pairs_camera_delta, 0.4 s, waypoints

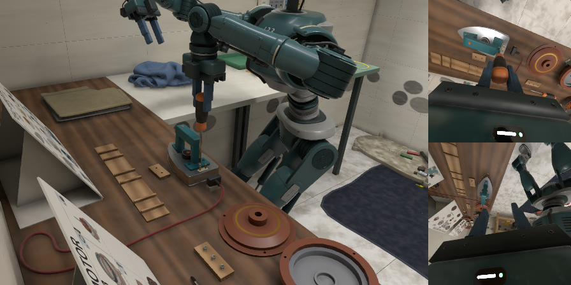R -187 -324 1088, 37 93 7, 45 -25 86, 50. L -30 -97 876, -5 88 48, 66 38 -64, 28. Base. Camera 558, 4 -88 -48

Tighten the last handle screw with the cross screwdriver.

R: position x=+0 y=+1 z=+0 | L: position x=+0 y=-1 z=+1 rotation rx=+2.0 ry=-42.2 rz=-23.1 grip=-20 | base forward=+0 left=+0 turn_left=+0.0
